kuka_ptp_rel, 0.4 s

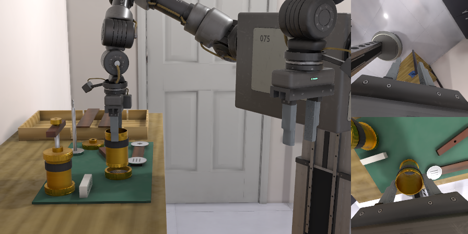R joints -48 139 29 127 -49 8 -164, 422 -354 135, 0 -1 -100, -57 -82 1, 64. L joints 138 42 -118 139 -68 27 92, 371 271 264, 0 0 -100, 100 -3 0, 43. Torso joints 768. Base. Camera 1001 803 483, -55 -81 -23, -83 56 0

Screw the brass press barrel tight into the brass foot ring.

R: PTP_REL {A1 -0.86, A2 0.53, A3 -0.05, A4 0.31, A5 0.55, A6 -1.13, A7 -2.10}
R: GRIP(51.7)
L: PTP_REL {A1 -0.06, A2 0.06, A3 -0.06, A4 -0.08, A5 -0.03, A6 -0.05, A7 -0.15}
